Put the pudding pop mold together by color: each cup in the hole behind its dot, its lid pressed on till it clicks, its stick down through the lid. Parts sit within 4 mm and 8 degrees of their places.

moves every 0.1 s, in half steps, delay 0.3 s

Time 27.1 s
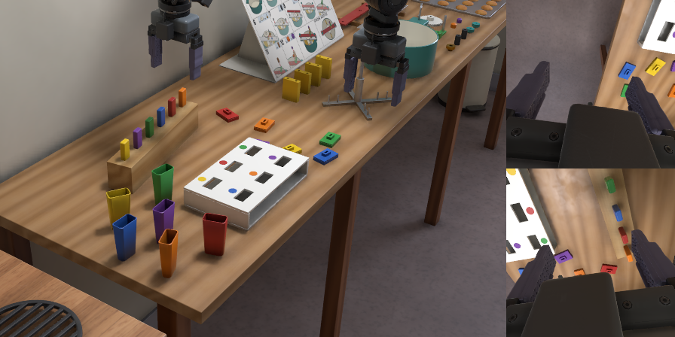C532 R468685639500600500416500554094e486569695 L571679605500600500416500554094e613553577

hold
R500494500 L500494500
R500482500e500482500 L500482500e500482500
R500466500e500464500 L500466500e500466500
R498454500e500456502 L498454500e502456500
R500452500e502458502 L500452500e504454501
R500456500e500460502 L500456500e502458500
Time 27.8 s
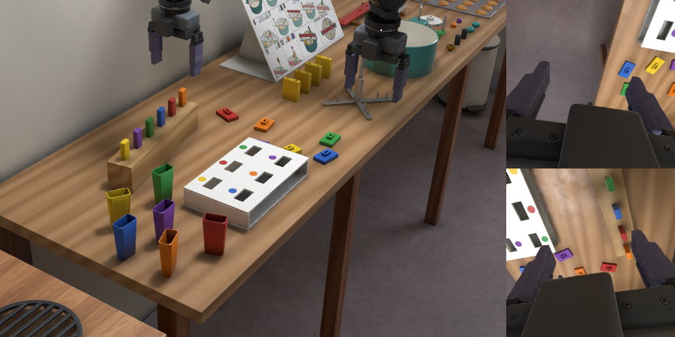C532 R468680639500600500416500554094e486565695 L571675605500600500416500554094e613549577

R500462500e500460500 L500462500e500462500
R500470500e499464496 L500470500e496468499
Re497478494 L500486500e494480499
R500498500
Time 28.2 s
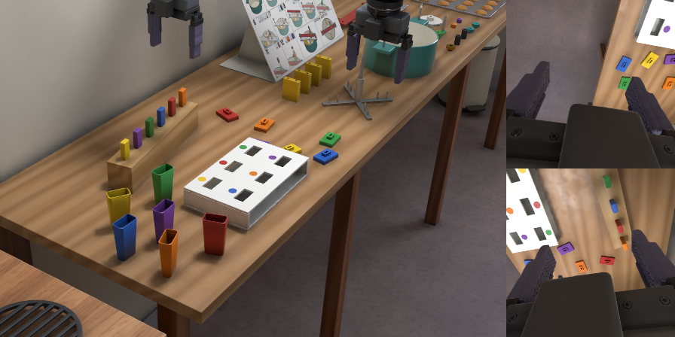C532 R468670639500600500416500554094e487555696 L570665605500600500416500554094e614539577

hold
hold
hold
hold
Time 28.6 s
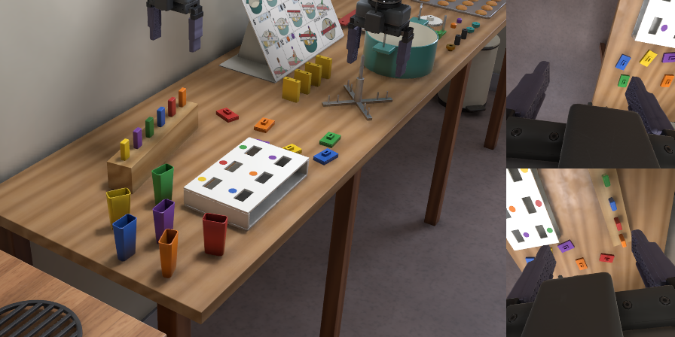C532 R468669639500600500416500554094e486553695 L570663605500600500416500554094e613537578

R500498502
R497498506
R493498511500500502500
R488498517
R487496523500500502500
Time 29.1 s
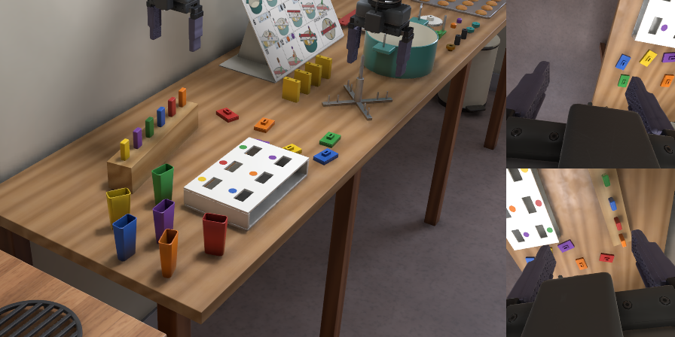C532 R468668639500600500416500554094e486553696 L570663605500600500416500554094e613537577

R484496530502500502500e503496523
R481498536501500504500e505494525
R481498540e506498533
R484500544500500502500e505506539
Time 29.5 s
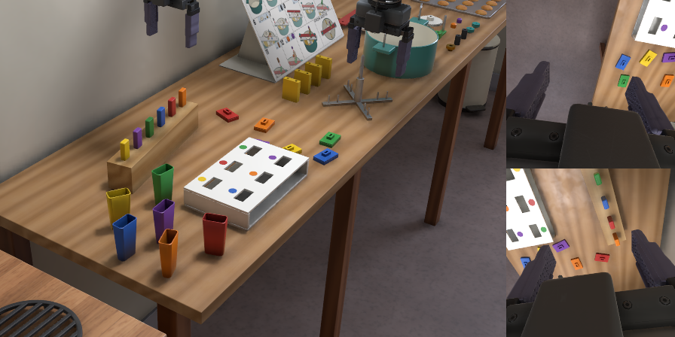C532 R465668645498600500416498554094e487553700 L570663605500600500416500554094e613537577

R486504547500498502500e507506541
R490508549
R493512552500498502500
R500516550500496500500
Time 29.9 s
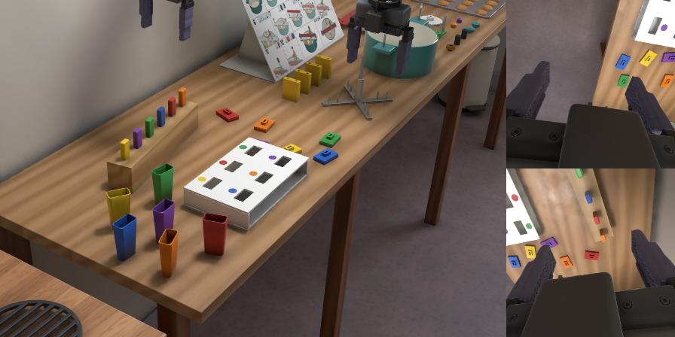C532 R461668654496600500416497554094e488553709 L570663605500600500416500554094e613537577

R508522547500494498500e508522545
R515528542500492498500e508532547
R524534535499490496500e509536543
R531538526497488494500e507540537
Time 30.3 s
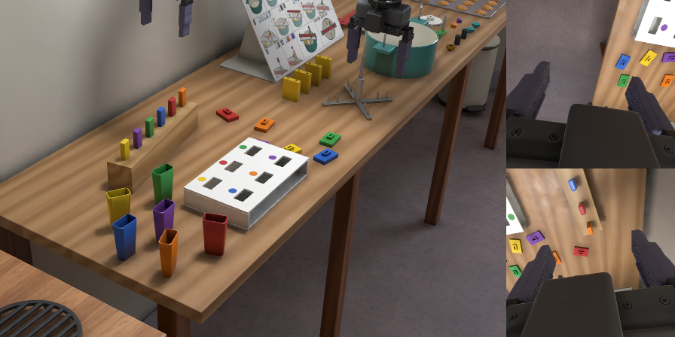C532 R461672665496600500414497551094e490557719 L570663605500600500416500554094e613537577

R538540519497486494500e506546531
R547544508497482492500e506552531
R553548499497480492500e503556521
R558548487495476491500e502556514
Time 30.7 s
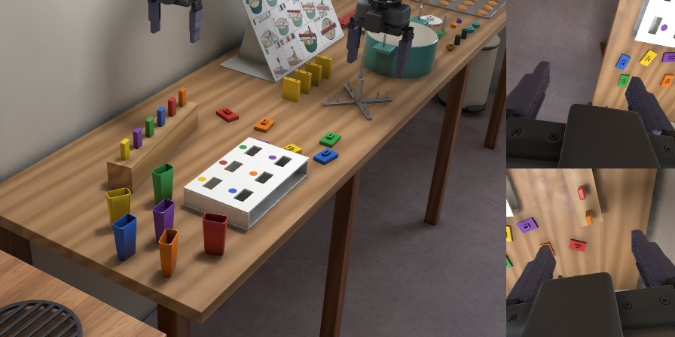C532 R468680672501600498410502543094e492566728 L570663605500600500416500554094e613537577

R564544476493472491500e499556504
R567542466493470491500
R568540460495468491500
R568534454493464493500e494558481
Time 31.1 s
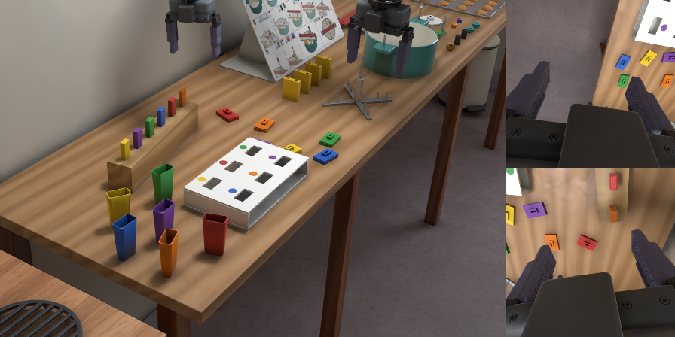C532 R481691669508600494404509525094e492579731 L570663605500600500416500554094e613537578

R567528450493460495500e490542470
R565522448493460495500e488538464 L500498500
R563518446492458497500e489538460
R561514449494456499500e489538456
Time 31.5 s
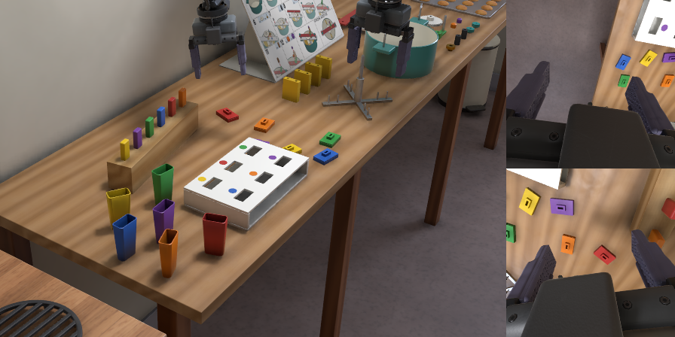C532 R496698659515599493401515496094e491591727 L570663605500600500416500554094e613537578

R555508450494456501500e488528452
R548504456494456503500e487516446
R540500459495456505500e486510448
R535498462495458505500e488508448
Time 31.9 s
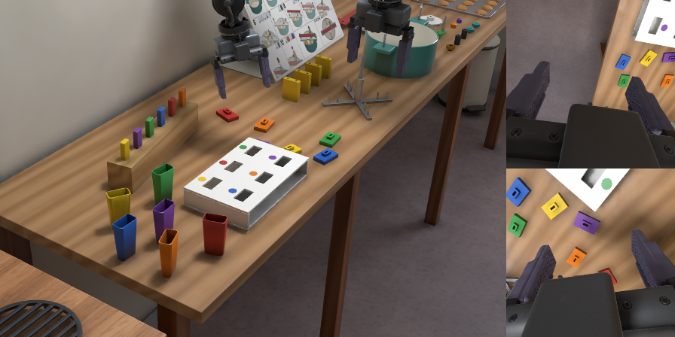C532 R510702647519598494408515463094e488599716 L571663605500600500416500554094e613537578

R530498468497460506500e488502448
R522496473497460508500e490496450
R515494476497462510500e492492453
R510492481499466510500e494490455
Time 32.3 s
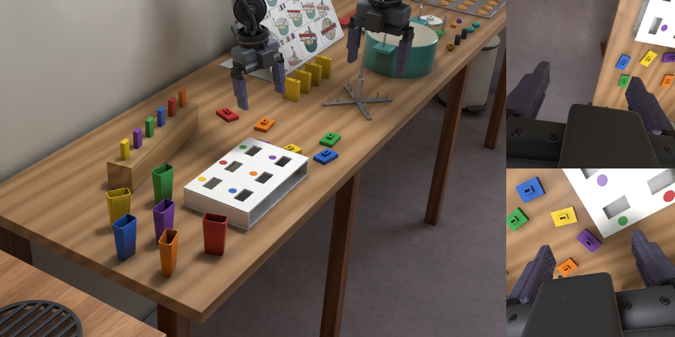C532 R518702639516599496425510435094e486601704 L571663605500600500416500554094e613537578

R506492483499468510500e493486461
R502492486499470510500e497488461
R499494490501474510500e496488465
R497494490501478508500e496484469
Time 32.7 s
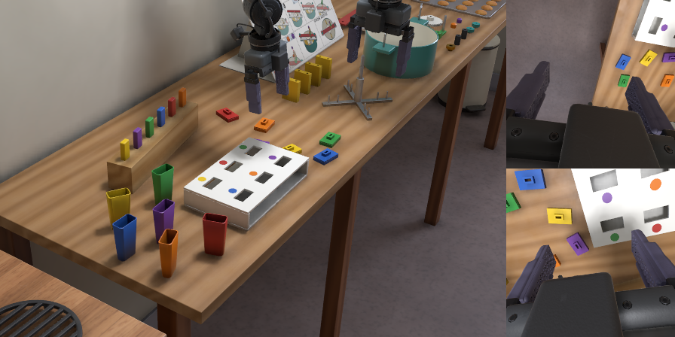C532 R520700634509600498446503416094e484598695 L570663605500600500416500554094e613537578

R495494491501482508500e497488475
R495494495501486506500e498490482
R499496496501488504500
R499496496499492504500
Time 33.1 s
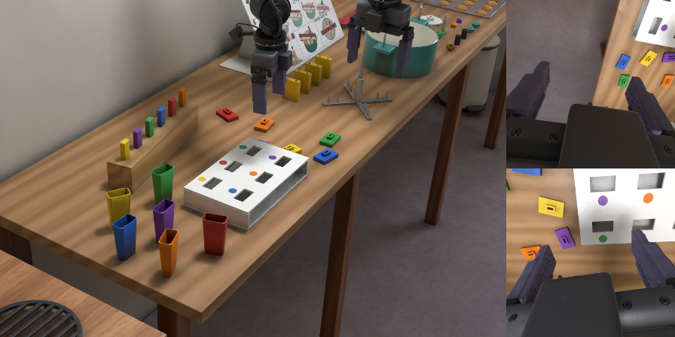C532 R520698632503600500461501408094e483595688 L570663605500600500416500554094e613537577

R498498500500496502500
R498500502
hold
hold
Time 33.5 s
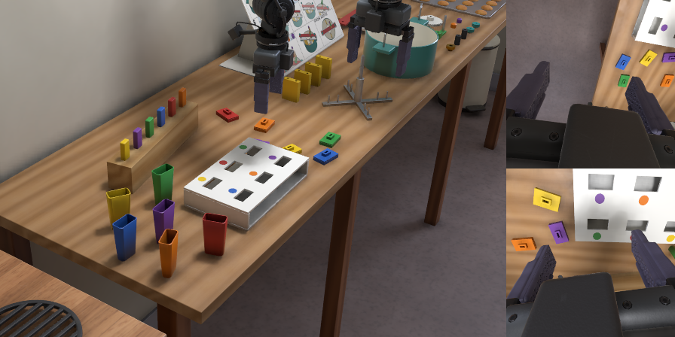C532 R519698631500600500467500405094e483594686 L571663605500600500416500554094e613537577

hold
B501501496
B503503490
B505506483
B507508477
B510510470
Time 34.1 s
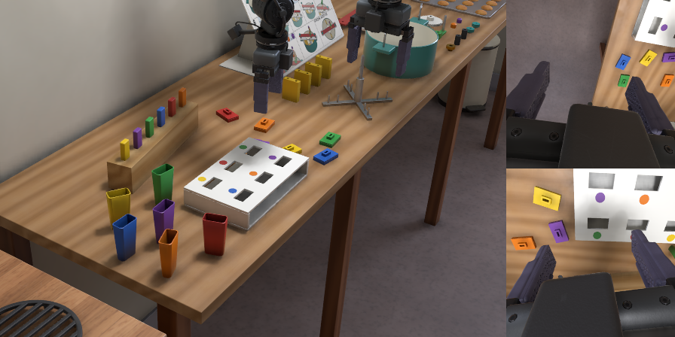C532 R519698632500600500467500406094e484595687 L570663605500600500416500555094e612537577

B512512464
B513514457
B515516451
B517517446
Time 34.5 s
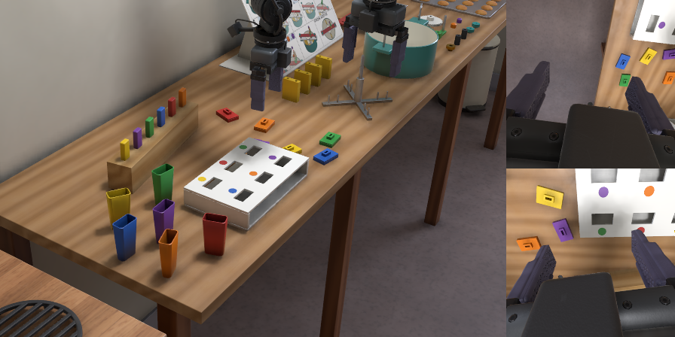C532 R518698635500600500459500409094e487595694 L567663605500600500421500561094e605537572

B519519442
B520520437
B522521433
B523523429
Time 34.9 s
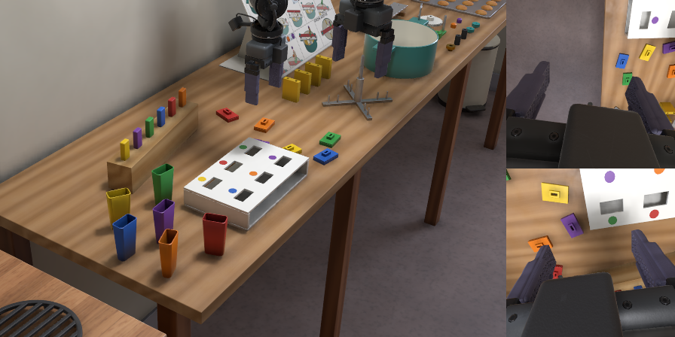C532 R516698642500600500445500416094e496594706 L560663604500600500432500573094e592537566

B524524426
B525524423
B526524421
B526525419
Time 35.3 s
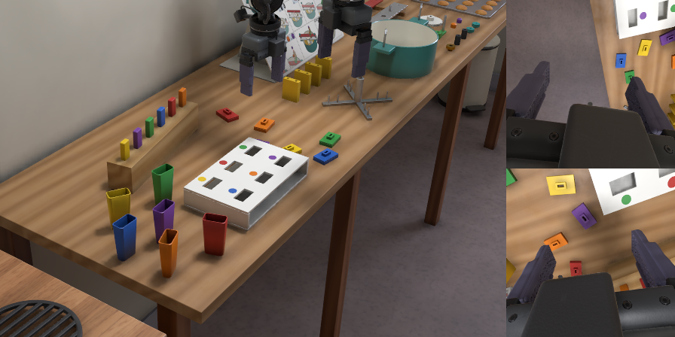C532 R516698652500600500429500430094e511594718 L551663605500600500449500586094e574537561

B526526419
B527526419
B527525419
B526525420
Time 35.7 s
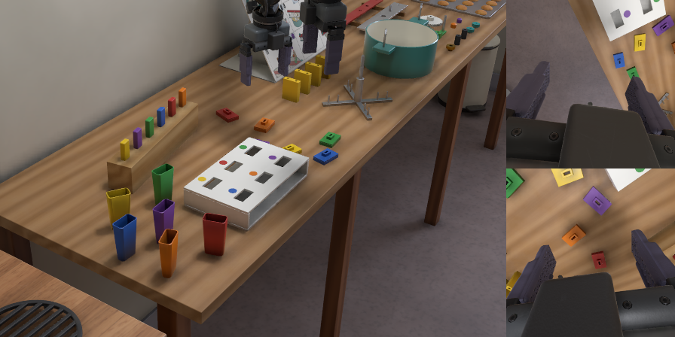C532 R519698663500600500413500450094e530594729 L541663610500600500472500596094e552537561

B525525421
B525524423
B524523426
B523522429
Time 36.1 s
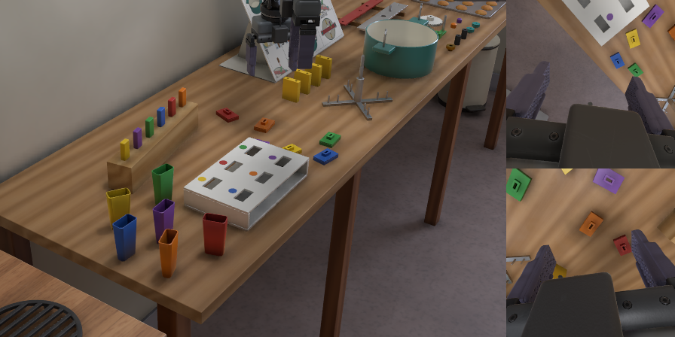C532 R524698673500600500404500473094e551594734 L532663616500600500497500600094e531537566

B522522432
B521521436
B519519441
B517517446
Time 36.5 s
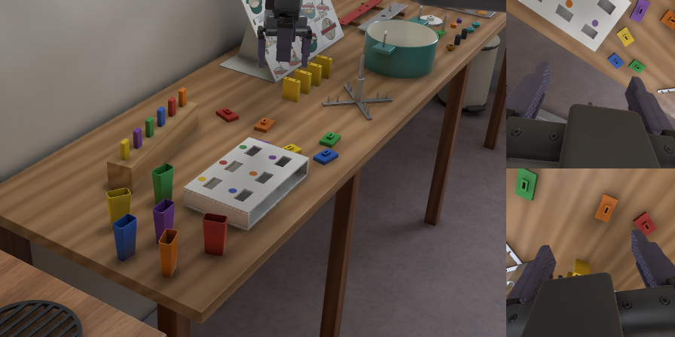C532 R531698681500600500400500496094e571595734 L525663624500600500519500598094e513537575

B515515452
B513514458
B511512464
B509510470
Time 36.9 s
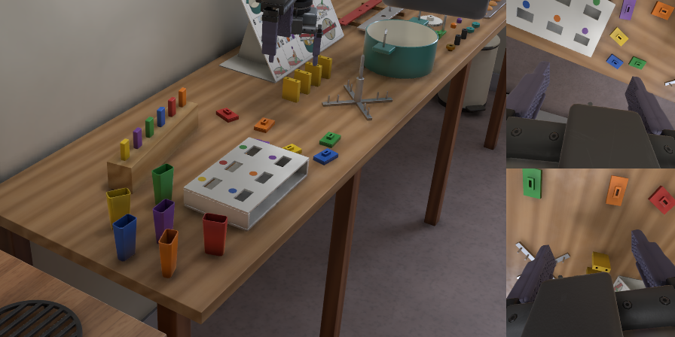C532 R537698686500600500401500514094e585595732 L521663631500600500537500593094e501537585

B508508476
B506505483
B503503490
hold
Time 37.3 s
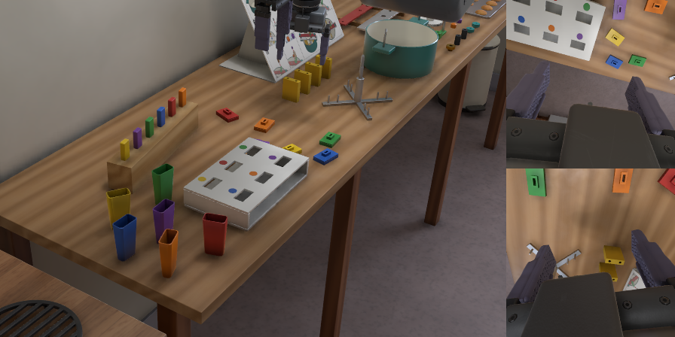C532 R541698688500600500403500524094e593595729 L520663635500600500546500589094e495537591

hold
hold
hold
hold
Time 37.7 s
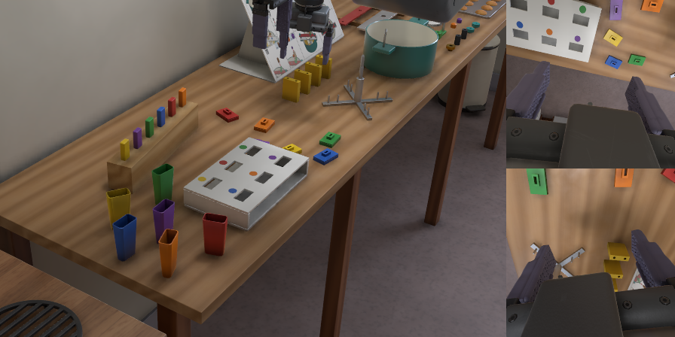C532 R543698689500600500404500527094e595595728 L519663636500600500549500587094e494537592

hold
L500500502500494498500
L497498506502488498500
L497496507505480497500
L496496509505472495500
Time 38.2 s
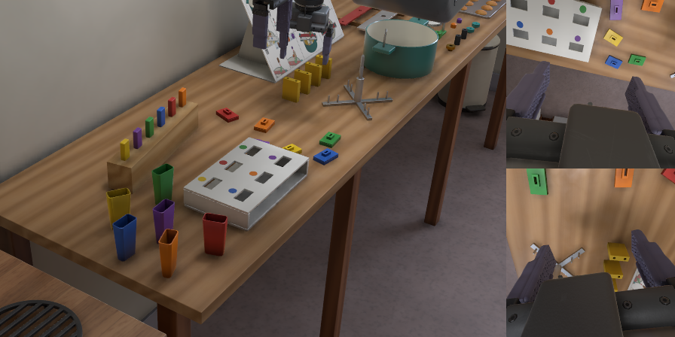C532 R543698689500600500404500527094e595595728 L519663636501600500547500588094e494537592

L491496513505464493500e465520479
L487496516508456491500e458524474
L483496515508448491500e455526469
L479494514506440489500e454530465
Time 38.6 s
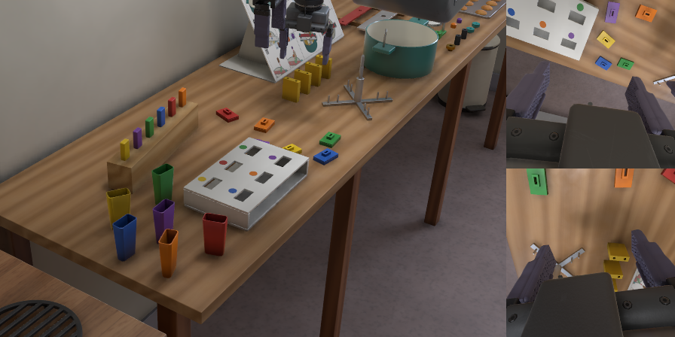C532 R543698689500600500404500527094e595595728 L518662639504600504527495596094e489539588

L471496511507434487500e451534458
L466498510505428485500e450538454
L458502506503422482500e451544450
L451506501502416480500e450550442
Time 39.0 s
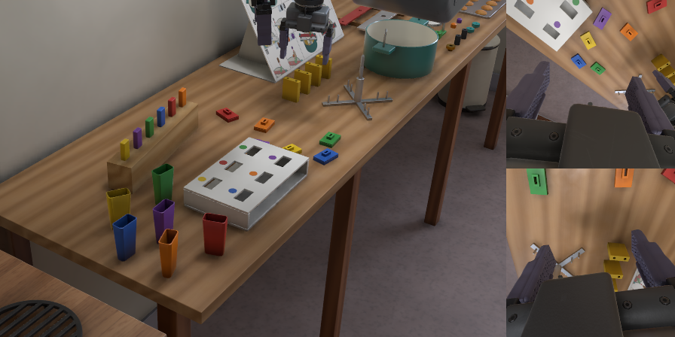C532 R543698689500600500404500527094e595595728 L513661642508599513481489598094e479546580

L444510493502410480500e453554436
L438514484500406480500e458556433
L433520475496404479500e462560430
L429526466494402477500e468564425
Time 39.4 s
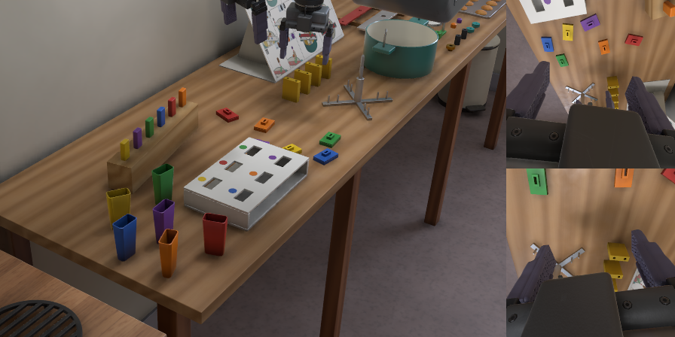C532 R543698689500600500404500527094e595595728 L502662642512597522425495566094e468557568

L427532456492402476500e474562422
L423538443492400478500e481556417
L427542433490400480500e487556416
L431546422487402481500e495558420
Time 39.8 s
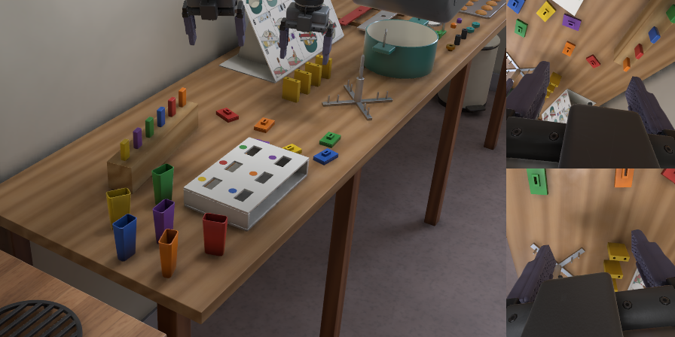C532 R542698689500600500404500527094e595594728 L487668634511596526401512495094e460571551

L433548412487402481500e502550417
L439548405487404483500e507544418
L446548400486410487500e512540425
L454546398484416489500e516536428
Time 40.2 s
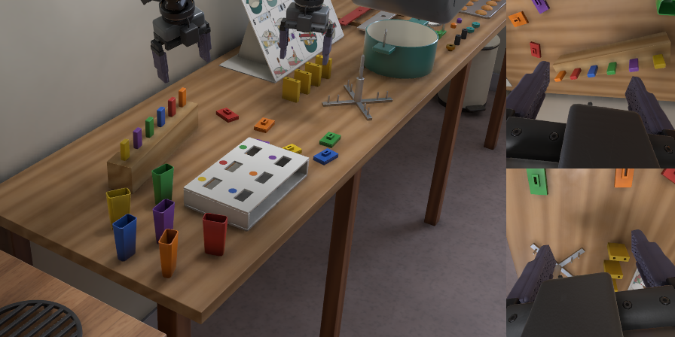C532 R543698689500600500404500527094e595595728 L471678617506597524436522427094e459583532

L461542397486420489500
L466540398485426491500
L472534399485432495500
L479528408486438497500e522518447
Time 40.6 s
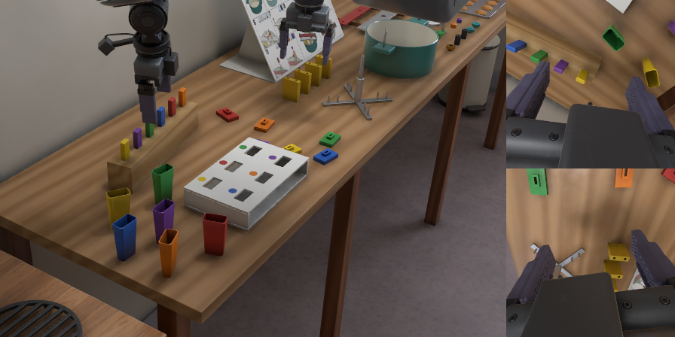C532 R543698689500600500404500527094e595595728 L460688594502599516497516401094e462591515

L487524416488448498500
L490520427490456498500
L491516439490464498500
L495512452492472500500
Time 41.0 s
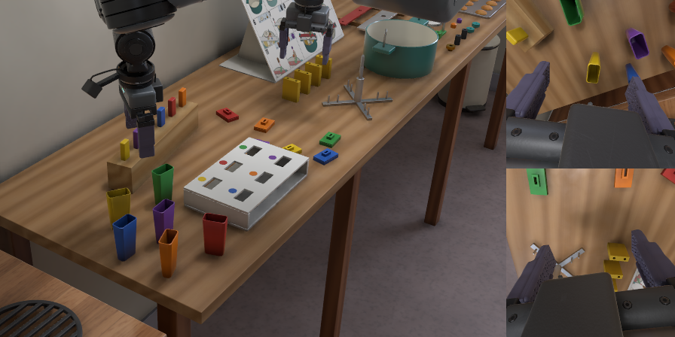C532 R543698689500600500404500527094e595594728 L455695573500600506544505410094e467594503

L498508467496480501500
L499504482498490500500
hold
hold
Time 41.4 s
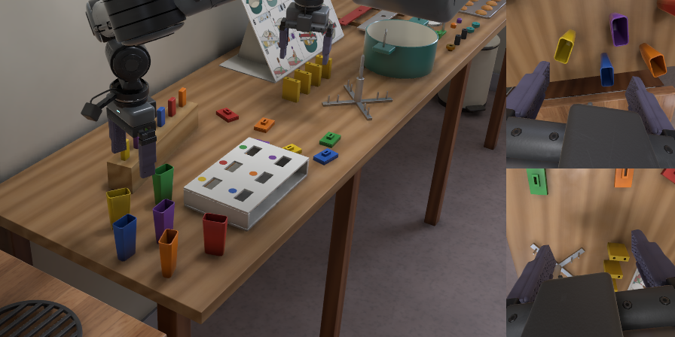C532 R543698689500600500404500527094e595594728 L454698562500600501564501423094e470595498

hold
hold
R497510485500506500460 L490516510498506500460
R494522468500512500460 L479534523498516500460
R489536451500520500460 L471552533500524500460
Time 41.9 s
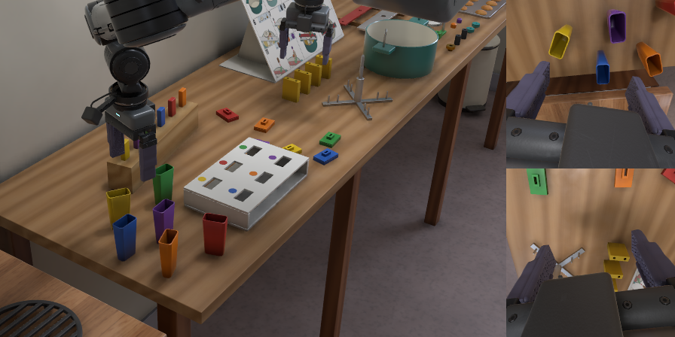C532 R543698689500600500404500527094e595594728 L454698561500600500564500423094e470595498

R486548436500526500500 L464564538500530500500
R485552430500528500500 L467556534500526502500
R483554428500530500460 L477540526500518502463
R484554426500530500463 L490520512500510500500
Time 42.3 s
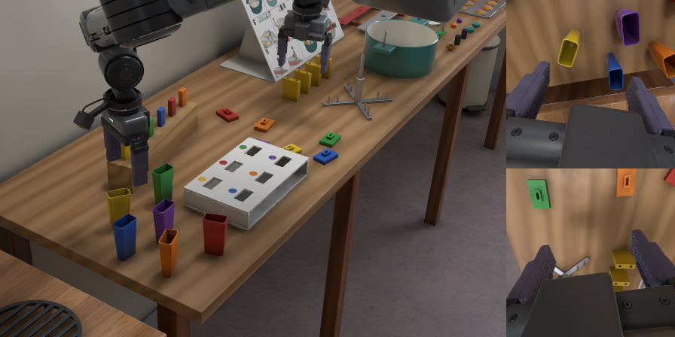C532 R541704681500600500408500538089e586602725 L449707567501600499553499415089e466600509

R486554426500530500500e447552459
R485552428500530502500e451548456 L498500500
R486550432500528500500
R488538447500522500500
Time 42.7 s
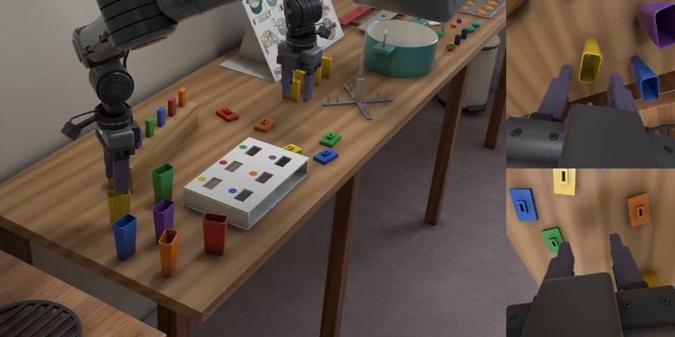C532 R537716664500600500419500558031e573614717 L445714571501600499542499409044e465603515

R491526464500514502500
R497514483500508500500
R501504494500502500500
hold
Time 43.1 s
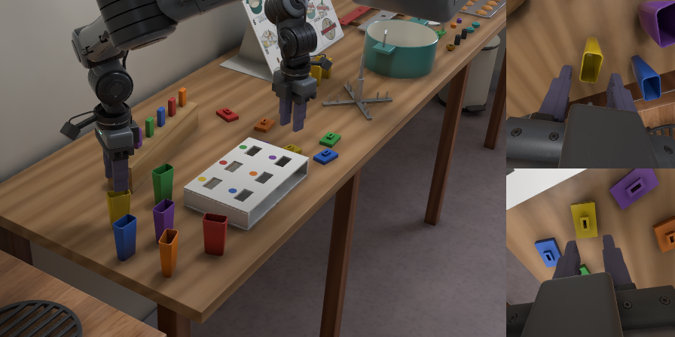C532 R534726651500600500431500573030e566623708 L444714571500600499542499409044e465603515

hold
hold
hold
R499522504500502500500 L502520500
